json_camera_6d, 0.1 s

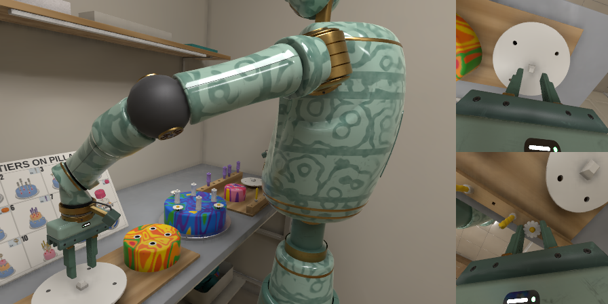R 230 157 1367, -19 97 16, -26 -21 94, 32. L -322 252 620, -6 98 21, -51 15 -85, 36. Base. Camera 1292, 6 -98 -21
{"right": {"position": [0.230, 0.157, 1.367], "rotation": [-0.946, -0.143, -0.290, -0.258, -0.208, 0.944], "gripper": 0.032}, "left": {"position": [-0.322, 0.252, 0.620], "rotation": [0.861, 0.154, -0.485, -0.506, 0.154, -0.849], "gripper": 0.036}, "base": [0.000, 0.000, 0.000]}

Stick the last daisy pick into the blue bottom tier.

{"right": {"position": [0.230, 0.157, 1.367], "rotation": [-0.947, -0.142, -0.290, -0.257, -0.211, 0.943], "gripper": 0.027}, "left": {"position": [-0.322, 0.252, 0.620], "rotation": [0.861, 0.154, -0.486, -0.506, 0.154, -0.848], "gripper": 0.036}, "base": [0.000, 0.000, 0.000]}
